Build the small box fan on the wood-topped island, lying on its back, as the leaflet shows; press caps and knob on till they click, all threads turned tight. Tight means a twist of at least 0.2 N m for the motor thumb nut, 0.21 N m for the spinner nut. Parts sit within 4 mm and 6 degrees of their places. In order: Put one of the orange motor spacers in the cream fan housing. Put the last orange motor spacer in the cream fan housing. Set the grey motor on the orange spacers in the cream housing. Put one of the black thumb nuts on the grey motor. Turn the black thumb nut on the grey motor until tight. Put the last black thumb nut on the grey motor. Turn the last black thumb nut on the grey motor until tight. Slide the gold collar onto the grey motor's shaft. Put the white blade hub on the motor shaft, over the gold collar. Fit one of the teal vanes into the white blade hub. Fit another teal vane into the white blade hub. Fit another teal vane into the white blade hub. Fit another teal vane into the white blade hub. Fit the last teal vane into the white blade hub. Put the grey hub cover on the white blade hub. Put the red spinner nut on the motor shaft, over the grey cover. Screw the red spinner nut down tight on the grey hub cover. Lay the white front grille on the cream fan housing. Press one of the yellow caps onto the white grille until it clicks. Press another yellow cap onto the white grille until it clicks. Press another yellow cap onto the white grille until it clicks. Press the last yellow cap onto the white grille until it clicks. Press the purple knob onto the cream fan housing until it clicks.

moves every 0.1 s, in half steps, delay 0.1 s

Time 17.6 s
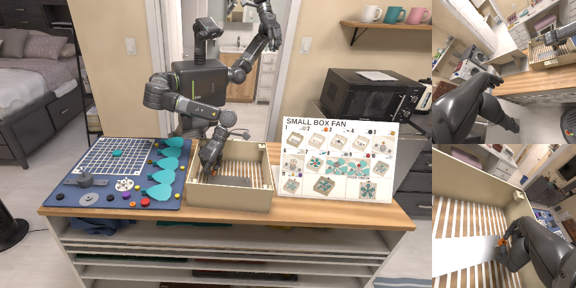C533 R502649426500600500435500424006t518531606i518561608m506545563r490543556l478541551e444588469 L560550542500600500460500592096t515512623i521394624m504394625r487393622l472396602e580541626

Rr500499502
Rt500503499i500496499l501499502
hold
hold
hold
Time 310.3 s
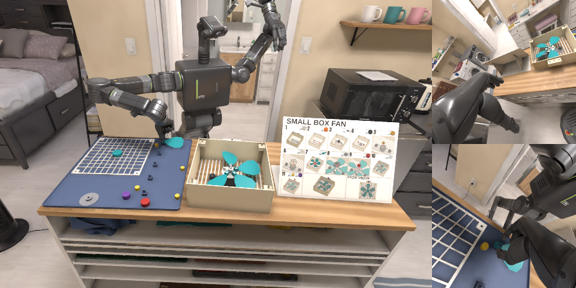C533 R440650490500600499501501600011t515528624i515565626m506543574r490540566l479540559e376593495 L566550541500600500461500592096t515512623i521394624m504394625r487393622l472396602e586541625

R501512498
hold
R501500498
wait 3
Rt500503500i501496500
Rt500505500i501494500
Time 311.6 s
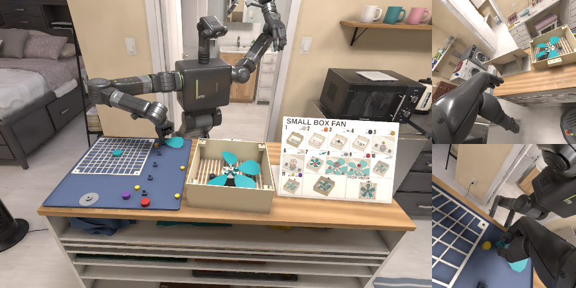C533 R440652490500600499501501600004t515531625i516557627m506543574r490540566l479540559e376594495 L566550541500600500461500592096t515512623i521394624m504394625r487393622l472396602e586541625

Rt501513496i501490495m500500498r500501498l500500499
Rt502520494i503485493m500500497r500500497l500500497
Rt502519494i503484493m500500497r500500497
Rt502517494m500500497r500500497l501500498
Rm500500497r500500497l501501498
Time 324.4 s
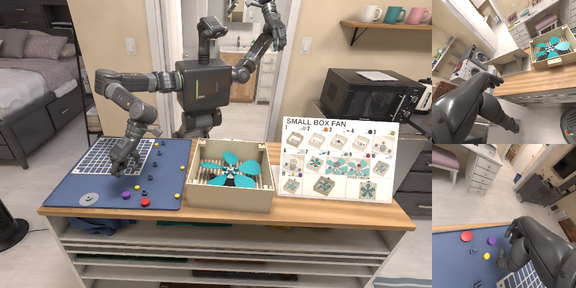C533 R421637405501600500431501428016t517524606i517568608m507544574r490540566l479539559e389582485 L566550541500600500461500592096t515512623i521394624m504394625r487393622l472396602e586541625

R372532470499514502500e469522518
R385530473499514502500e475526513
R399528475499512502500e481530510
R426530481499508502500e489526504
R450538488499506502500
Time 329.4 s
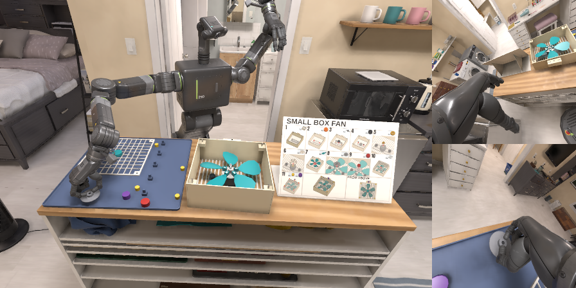C533 R393652398500600500424500435007t518531607i518561608m507545563r490542557l478541551e384591488 L565550541500600500461500592096t515512623i521394624m504394625r487393622l472396602e586541625

R621446526502482501500
R635454528502480501500
R638458528500478500500
R638460528501478498500e542472476
R637460529501478498500e549468474
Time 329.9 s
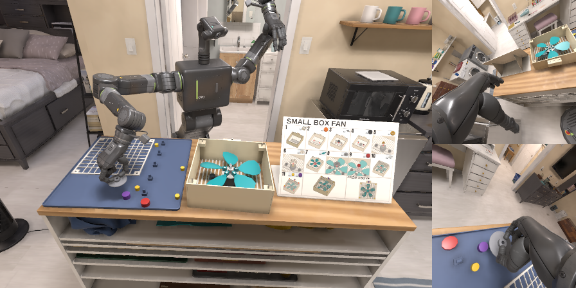C533 R421639404500600499434499425007t518531607i518561608m507545563r490542556l478542551e388585485 L566550541500600500461500592096t515512623i521394624m504394625r487393622l472396602e586541625

R639458529501478498500e559464472
R638460531500478500500e565468472
R638460531500478500500e569472473
R638464531500478500500e576472474
R637468529501478498500e582472476
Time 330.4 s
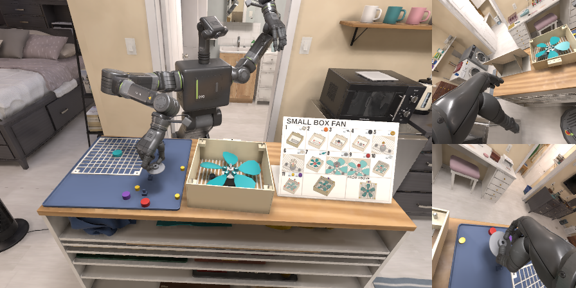C533 R454630410500600499449500414007t518531607i518561608m507545563r490542556l478542551e402577478 L566550541500600500461500592096t515512623i521394624m504394625r487393622l472396602e586541625

R639474529501478498500
R641482530500478500500
R642490532500478500500
R641494530500478500500e603490489
R637498529500478500500e604494493
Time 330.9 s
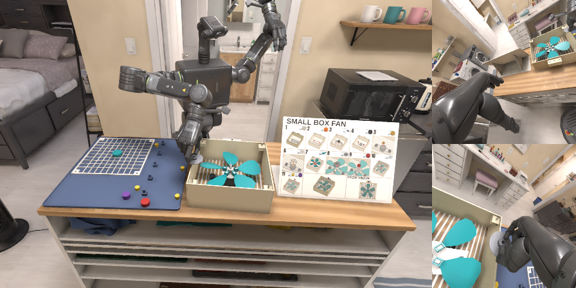C533 R491624418500600500467500406007t518531607i518561608m507545563r490542556l478542551e429572472 L566550541500600500461500592096t515512623i521394624m504394625r487393622l472396602e586541625

R625502527500480500500e594498500
R605514523500484497500e581508499
R578534518500488497500
R547544510498492499500
R523542504
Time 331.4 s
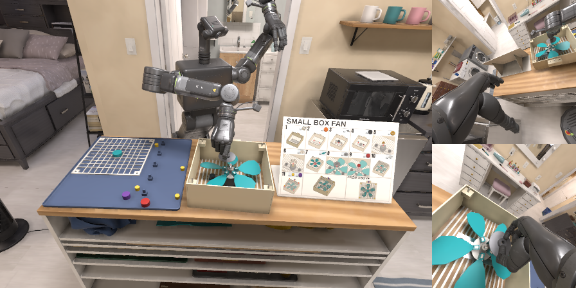C533 R517628423500600500480500402007t518531607i518561608m507545563r490542556l478542551e447575472 L566550541500600500461500592096t515512623i521394624m504394625r487393622l472396602e586540625

R509530502500498500500
R502514501
hold
hold
hold
hold
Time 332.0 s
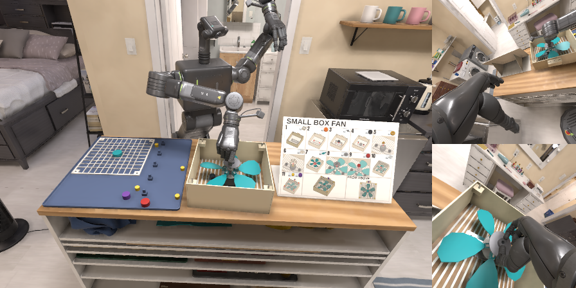C533 R519634424500600500481500402007t518531607i518561608m507545563r490542556l478542551e448577471 L566550541500600500461500592096t515512623i521394624m504394625r487393622l472396602e586540625

hold
R496500499
hold
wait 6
R496500499
R496504499
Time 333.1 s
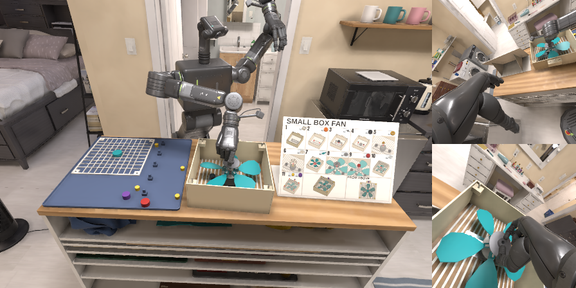C533 R519634424500600500481500402007t518531607i518561608m507545563r490542556l478542551e447577471 L566550541500600500461500592096t515512623i521394624m504394625r487393622l472396602e586540625

R496506499t500506496i501493497r500501500
R497508500
R498508499
R498508499
R500508500
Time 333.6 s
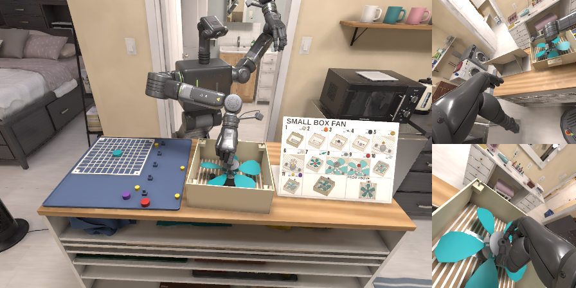C533 R518636424500600500482500402007t518531606i518562609m507545563r490543556l478542550e447578471 L566550541500600500461500592096t515512623i521394624m504394625r487393622l472396602e586540625

R497510500
R497514500
R498512499
R498512499
R498510499
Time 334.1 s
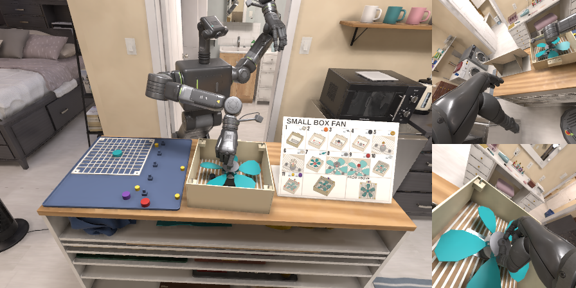C533 R518638424500600500482500402007t518531606i518562609m507545563r490543556l478542550e447579471 L566550541500600500461500592096t515512623i521394624m504394625r487393622l472396602e586540625

R498510499
R498510499
R498498499
R498492499
hold
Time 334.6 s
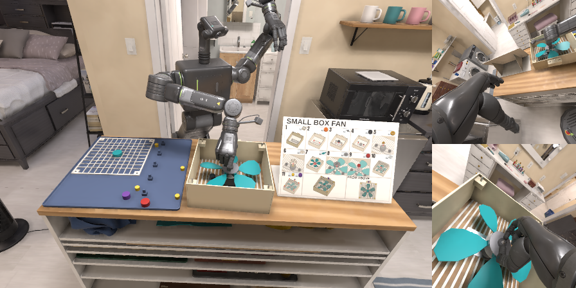C533 R518639424500600500482500402007t518531606i518562609m507545563r490543556l478542550e447580470 L566550541500600500461500592096t515512623i521394624m504394625r487393622l472396602e586540625

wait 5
R498500499
R498504499
R498510499
R497512500
R498512499
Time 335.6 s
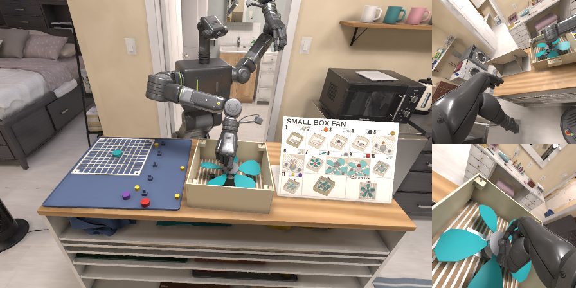C533 R518640424500600500481500402007t518531606i518562609m507545563r490543556l478542550e447580470 L566550541500600500461500592096t515512623i521394624m504394625r487393622l472396602e586540625

hold
hold
hold
hold
Rt500503498i501496498
Rt500501500i500499500
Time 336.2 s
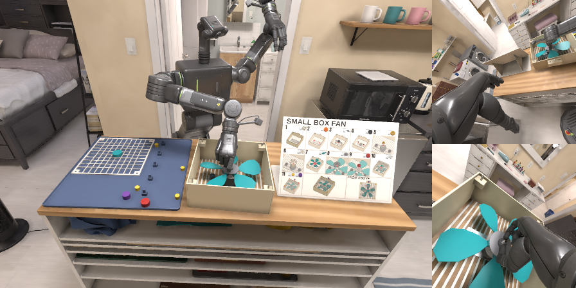C533 R518641424500600500481500402007t518531607i518561608m507545563r490543556l478542550e447581470 L566550541500600500461500592096t515512623i521394624m504394625r487393622l472396602e586540625

Rt500499500i500501500
R499498502t500498500i500502500
R499490502t500497500i500503500
R499478502t500497500i500503500
R498470499t499495501i499506500m500499504r500498503l500498503
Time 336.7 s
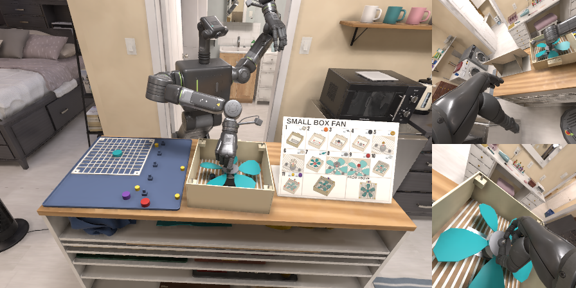C533 R518641424500600500481500402010t518529607i518563608m507545563r490543556l478542550e447581470 L566550541500600500461500592096t515512623i521394624m504394625r487393622l472396602e586540625

R498468499t499496500m500498507r500499503l500499503
R498476499m500499509r500498506l501498505
Rt500500499r500500504l501499503
Rm499501504r500500502
Rr500500502l500500502
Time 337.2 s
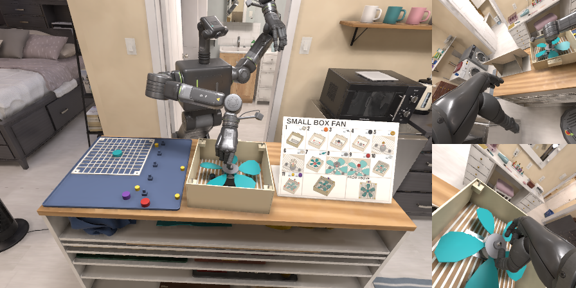C533 R518635424500600500481500402017t517524607i517569608m507543572r490541562l478540555e447578471 L566550541500600500461500592096t515512623i521394624m504394625r487393622l472396602e586540625

Rm500500502r500500502
Rt500499501i500501501
Rt501494509i500508510m500501512
Rt502481517i501522517m498511532r500500501
Rt499471515i504530513m499539546l501500501
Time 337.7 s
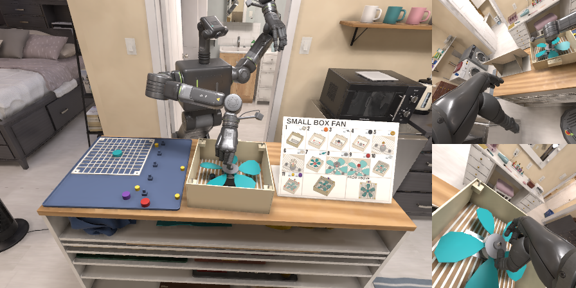C533 R518635424500600500481500402024t518520613i517576616m506543582r490541564l478540557e447578471 L566550541500600500461500592096t515512623i521394624m504394625r487393622l472396602e586540625

Rt497471507i505522505m500559536r500499501
Rt498483500i506510500m502543516r500499501l500500502
Rt498493499i504505499m502524502r500499501l500500501
Ri502503499m501510499
hold
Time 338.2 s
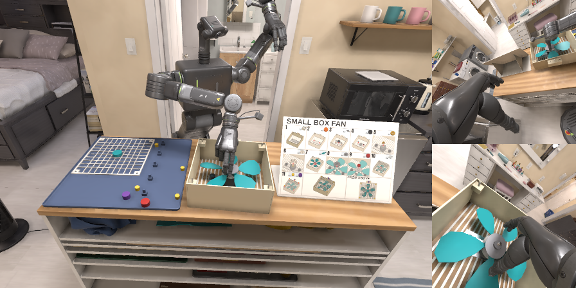C533 R518635424500600500481500402096t515489623i524605625m506602625r490540566l478539559e447578471 L566550541500600500461500592096t515512623i521394624m504394625r487393622l472396602e586540625

Rm500503500
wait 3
R499484502
R499464502
R500438500e498466511
R498418499
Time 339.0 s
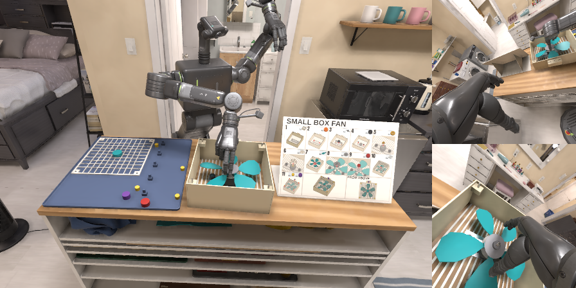C533 R518633424500600500482500402096t515488623i524606624m506606625r490540566l478539559e447577471 L566550541500600500461500592096t515512623i521394624m504394625r487393622l472396602e586540625

R498394499
R499380502
R499374502
R499380502e514450526
R497394500e517454526
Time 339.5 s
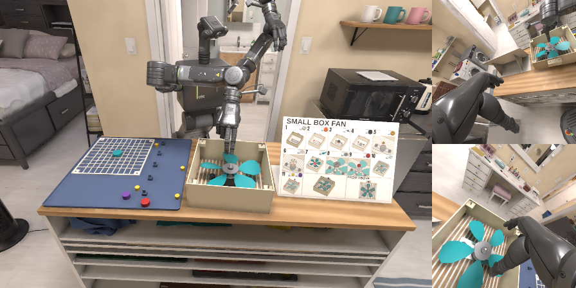C533 R518605424500600500481500402096t515488623i524606624m506606625r490540566l478539559e449564476 L566550541500600500461500592096t515512623i521394624m504394625r487393622l472396602e586540625

R500410500e517462526
R500430500
R498446499
R498468499
hold
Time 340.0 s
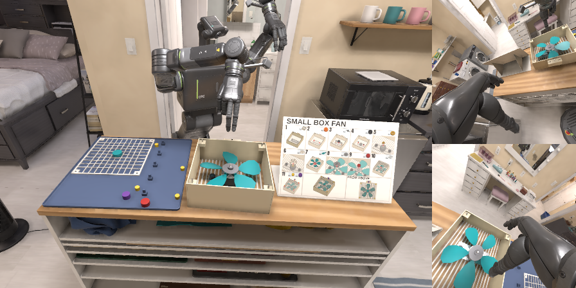C533 R518588424500600500481500402096t515488623i524606624m506606625r490540566l478539559e453558480 L566550541500600500461500592096t515512623i521394624m504394625r487393622l472396602e586540625

hold
hold
hold
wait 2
B502504500
B506513500
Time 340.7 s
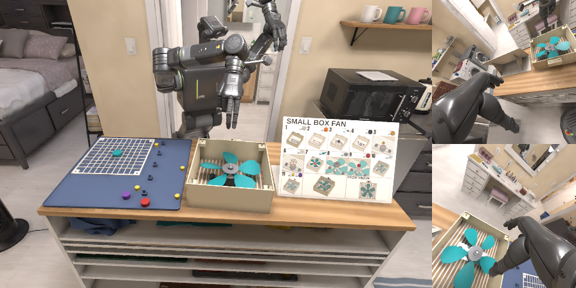C533 R518586424500600500481500402096t515488623i524606624m506606625r490540566l478539559e453558481 L566550541500600500461500592096t515512623i521394624m504394625r487393622l472396602e586540625

B511525500
R510500501500500500500 B515535500
B520545500
B523552499
B524556499
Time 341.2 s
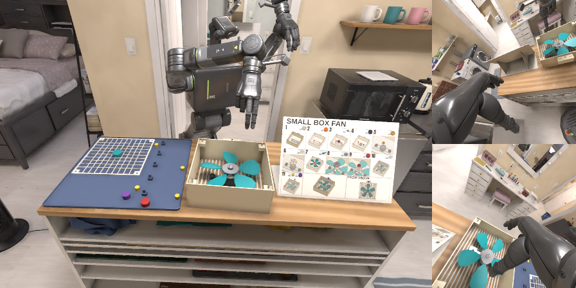C533 R540586424500600500481500402096t515488623i524606624m506606625r490540566l478539559e474558480 L588550541500600500461500592096t515512623i521394624m504394625r487393622l472396602e608541625

R494500498 B526559499
B525557500
B523553500
B519546500
B516537500
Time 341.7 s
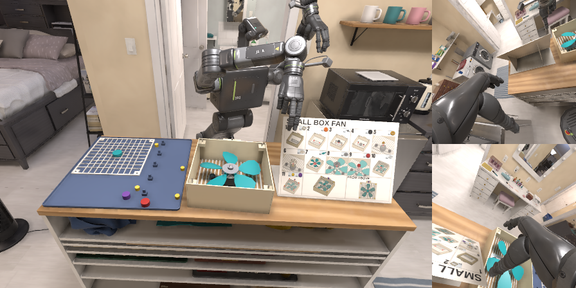C533 R569586423500600500481500402096t515488623i524606624m506606625r490540566l478539559e498558480 L617550541500600500461500592096t515512623i521394624m504394625r487393622l472396602e633540625

B512527500
B507515500
hold
hold
hold
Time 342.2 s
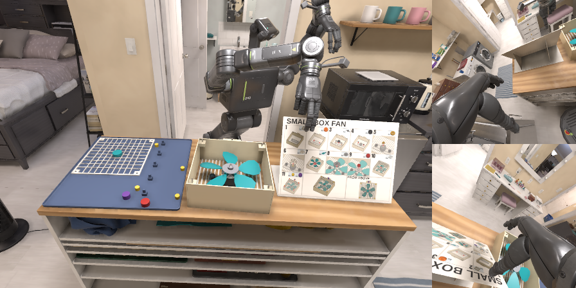C533 R579586423500600500481500402096t515488623i524606624m506606625r490540566l478539559e511558480 L627550540500600500461500592096t515512623i521394624m504394625r487393622l472396602e646539625

hold
hold
hold
hold
hold
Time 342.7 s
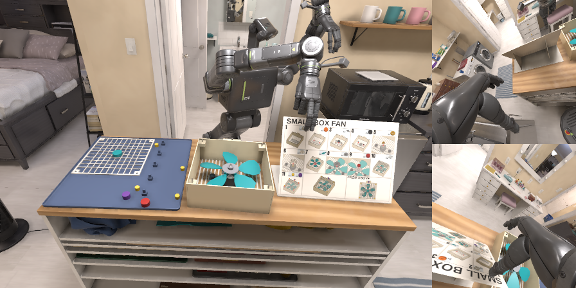C533 R580586423500600500481500402096t515488623i524606624m506606625r490540566l478539559e511558480 L628550541500600500461500592096t515512623i521394624m504394625r487393622l472396602e646540625

hold
hold
hold
hold
hold
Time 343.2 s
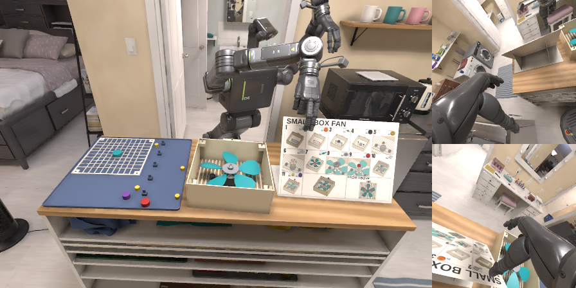C533 R579586423500600500481500402096t515488623i524606624m506606625r490540566l478539559e511558480 L627550541500600500461500592096t515512623i521394624m504394625r487393622l472396602e646540625

hold
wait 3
R493480502t500508501i500493501m500496500
R486464501500502500500t500514501i500487501m500490500
R469460496500508500500t500514501i500486501m500488500
R444474491500514500500t500512500i500488500m500488500
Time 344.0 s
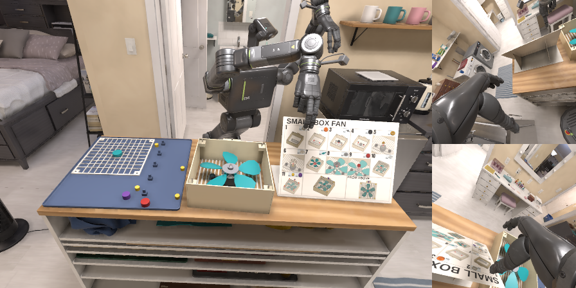C533 R578582423500600500480500402083t515499624i524595625m506599625r490540566l478539559e512556481 L627550541500600500461500592096t515512623i521394624m504394625r487393622l472396602e646540625

R410496482500522500500t500512500i500489500m500488500
R384520475500528500500t500513500i500489500m500488500e438506488
R368542472500532500500t500512500i500489500m500488500e424512487
R363554471500534500500t500503500i500495500m500488500
R363558471500534500500t500502500i500495500m500495500
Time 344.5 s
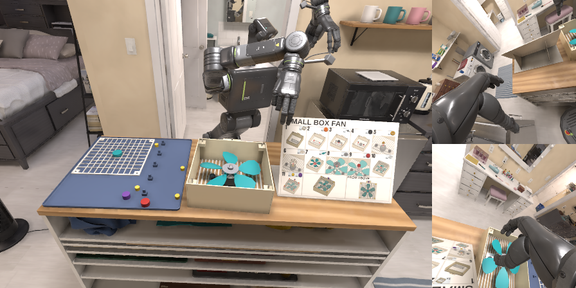C533 R555585418500600500461500408046t515517625i524577626m506580625r490540566l478539559e493558479 L627550540500600500461500592096t515512623i521394624m504394625r487393622l472396602e646540625

R365560472500534500500t500498500i500499500
R365560472502534501500t500504499i500496499m500499499e435530496
R363560471502536501500t500501500i500499500m500498500
R365558472500536500500t500502500i500498500
R363560471500534500500t500506500i500497500m500497500r500500499l501500499
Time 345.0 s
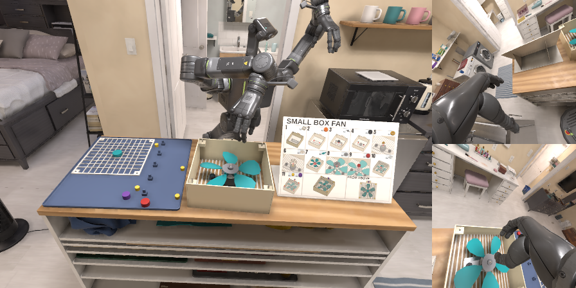C533 R523599411500600500436500423040t515519624i524574625m506575625r490540566l478539559e473566479 L627550541500600500461500592096t515512623i521394624m504394625r487393622l472396602e646540625

R363562471500534500500t500502500i500499500m500499500r500500501l501500500e452534503
R365558469500534500500t500499500i500502500r500500501e462528504
R365558472499534502500t500498500i500502500m500501500
R365558472499534502500
R365560472500534500500
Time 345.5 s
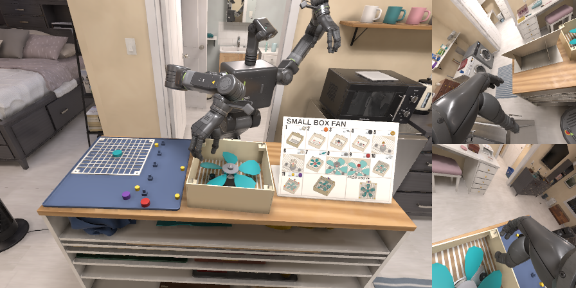C533 R493612404500600500418500442038t515520624i524573625m506573625r490540566l479539559e462573481 L627550541500600500461500592096t515512623i521394624m504394625r487393622l472396602e646540625

R363562471500534500500e486530498
R368570472500534500500e494530495
R375574473499532502500e504530490
R382578474499530502500
R394576476499528502500
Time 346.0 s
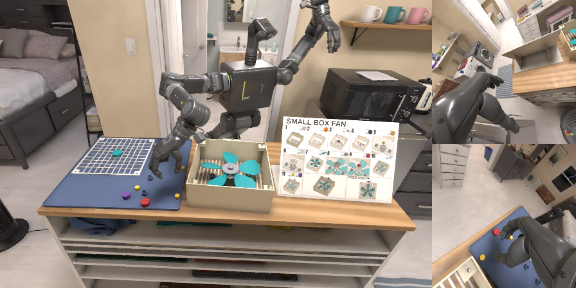C533 R459630397500600500405500470038t515520624i524573625m506574625r490540566l479539559e457583480 L627550541500600500461500592096t515512623i521394624m504394625r487393622l472396602e646540625

R417574483500522500500
R444568488500514500500
R468558494497508500500
R486546498
R496526502
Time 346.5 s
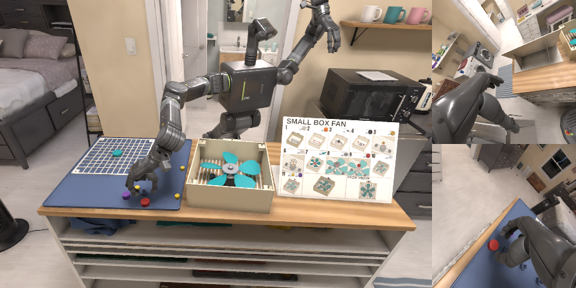C533 R444645393500600501401500483038t515520624i524573625m506574625r490540566l479539559e459591477 L627550540500600500461500592096t515512623i521394624m504394625r487393622l472396602e646540625

R499510502500500500500
hold
hold
hold
hold
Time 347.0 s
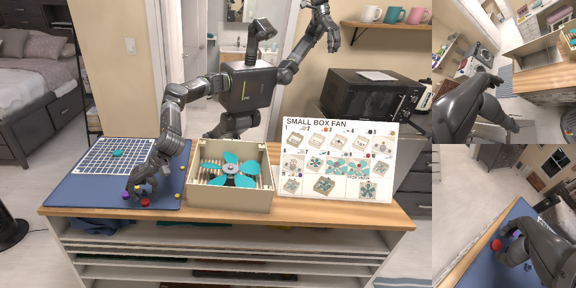C533 R443648393500600500401500484038t515520624i524573625m506574625r490540566l479539559e459592477 L627550541500600500461500592096t515512623i521394624m504394625r487393622l472396602e646540625

R497500503
R497502503
R496502505
hold
hold
hold
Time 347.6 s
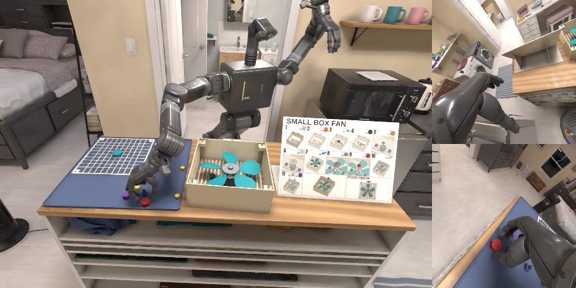C533 R443648394500600500401500484038t515520624i524573625m506574625r490540566l479539559e459592477 L627550541500600500461500592096t515512623i521394624m504394625r487393622l472396602e646540625

R496508502
R496518502
R496526502
R496528502
R496526502
R497522503
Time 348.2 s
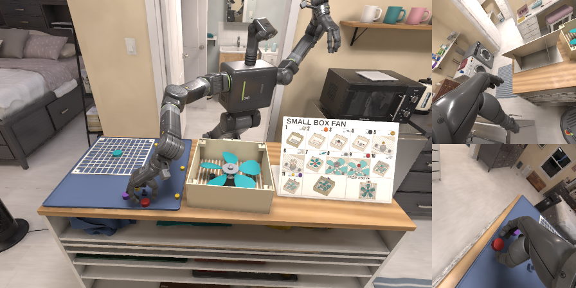C533 R443652394500600500401500484038t515520624i524573625m506574625r490540566l479539559e459594477 L627550541500600500461500592096t515512623i521394624m504394625r487393622l472396602e646540625

R499514502
hold
hold
hold
Rt500503500i500497500m500497500
Rt500505500i500495500m500495500
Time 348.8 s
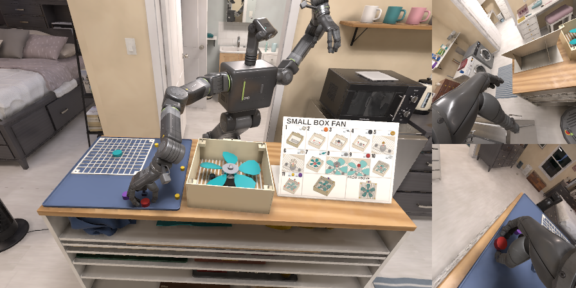C533 R443656394500600500401500484038t515520624i524573625m506574625r490540566l479539559e459596477 L627550541500600500461500592096t515512623i521394624m504394625r487393622l472396602e646540625

hold
Rt500504500i500495500m500495500
Rt500504500i500495500m500495500
Rt500504500i500495500m500495500
Rt500499500i500501500m500495500
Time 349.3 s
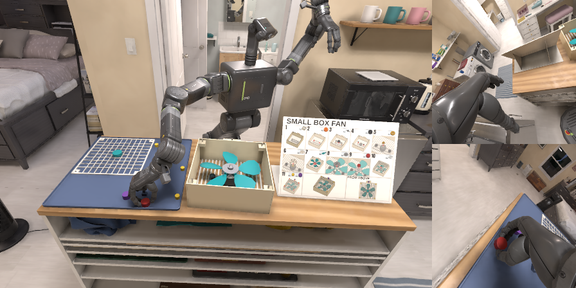C533 R443655394500600500401500484026t515526624i524567626m506567625r490540566l479539559e459595477 L627550541500600500461500592096t515512623i521394624m504394625r487393622l472396602e646540625

Rt500502500i500498500m500499500
Rt501508498i499496499m500499499r500500499
Rt501512497i499494498m500497498r500500497l500500497
hold
Ri499494499m500496499r500500497
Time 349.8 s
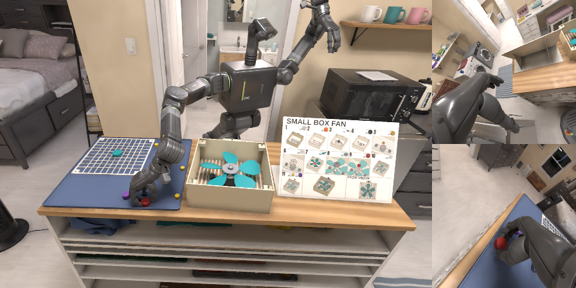C533 R443655394500600500401500484024t515527624i524566626m506565625r490540565l479539558e459595477 L627550541500600500461500592096t515512623i521394624m504394625r487393622l472396602e646540625

Rt501509498r500500497l501500498
Ri499493499r500500497l501501498
hold
Rr500500497l500500498
R497492503500498500500
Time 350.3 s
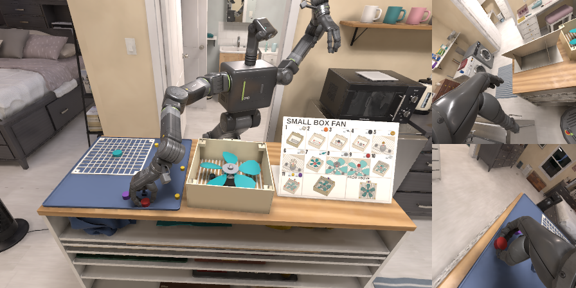C533 R443655394500600500401500484023t515527624i524566626m507565625r490540561l479540554e459595477 L627550541500600500461500592096t515512623i521394624m504394625r487393622l472396602e646540625

R500474503500494500500r500501497l500500498
R506454505500486500500e488470511
R515436510500476500500e474462517
R527432515500460500500r500501499l500501499e458464532
R538438520501442498500e447474539
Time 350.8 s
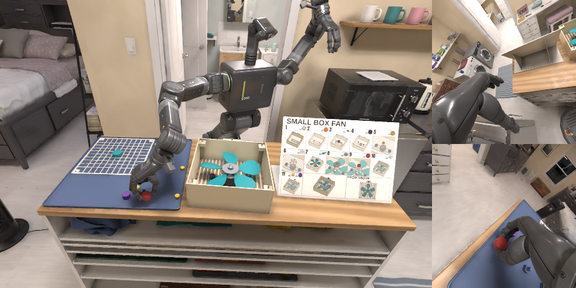C533 R446644395499600500405499469023t515527624i524566626m507565625r490541557l479541552e453589482 L627550541500600500461500592096t515512623i521394624m504394625r487393622l472396602e646540625

R547446522501430498500t501510498i499493498m499495498r499501499e443482546
R553454525498424499500r499501499l500501499e445490548
R554458523498422499500t501511498m500495498
R555460525501422498500t501513497i499493498r500501499
R555458525501422498500t501514497i499492498m500495498
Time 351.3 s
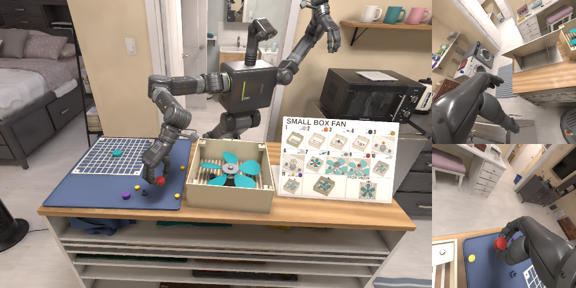C533 R458634400500600500436499423023t515527624i524566626m506564625r490542556l478542551e441587491 L627550541500600500461500592096t515512623i521394624m504394625r487393622l472396602e646540625

R553458525501422498500r500501500
R553460525498420499500
R553464525498420499500
R553470525500420500500
R553478525501422498500e503494497
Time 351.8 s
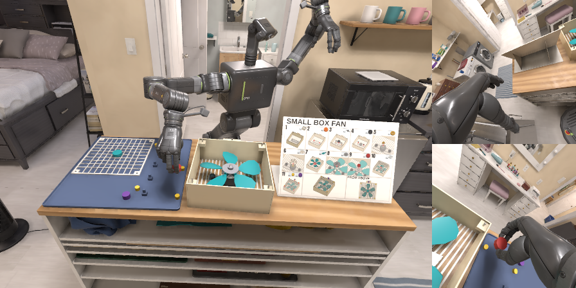C533 R472624405500600500497499400023t515527624i524566626m506564625r490543556l478542551e434590499 L627550541500600500461500592096t515512623i521394624m504394625r487393622l472396602e646540625

R554486523501422498500e505490497
R553492525501422498500
R553496525500422500500 L496500502
R554498523500422500500
R554500523501420498500
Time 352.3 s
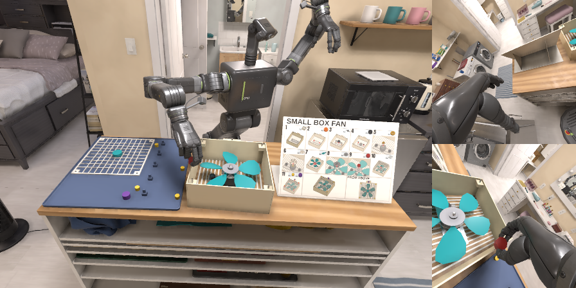C533 R485621411499600500558500419023t515527624i524566626m506564625r490543556l478542551e434589498 L627550541500600500461500592096t515512623i521394624m504394625r487393622l472396602e646540625

R553500525501420498500
R553500525500422497500e541488459
R554498526498422499500e549484453
R553498525498422499500e556484451
R553500525500420500500e567488445
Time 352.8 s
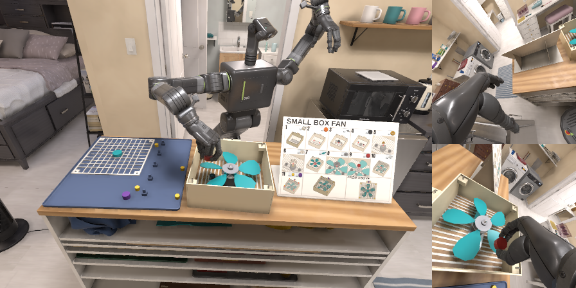C533 R501621417500600500597500477023t515527624i524566626m506564625r490543556l478542551e444587489 L627550541500600500461500592096t515512623i521394624m504394625r487393622l472396602e646540625

R554500523500420500500e574492446
R555500525500420500500t501511497i499493498m500496499e580490448
R551504524500426500500t501510498m500497499e582494449
R547506522500432500500t501509498i499494498e579492458
R538518520500442500500
